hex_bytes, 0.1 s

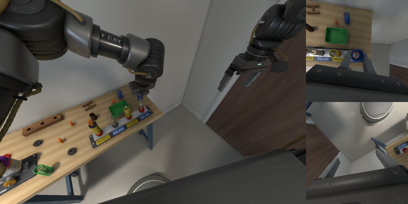R 328 279 335, 0 100 0, -97 0 -23, 110. L -72 392 415, -23 87 44, 89 0 46, 33. Base. Camera 584, 0 75 66, 100 0 0

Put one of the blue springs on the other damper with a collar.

8008008008008008000007B17FC88B800800800FFF800800800
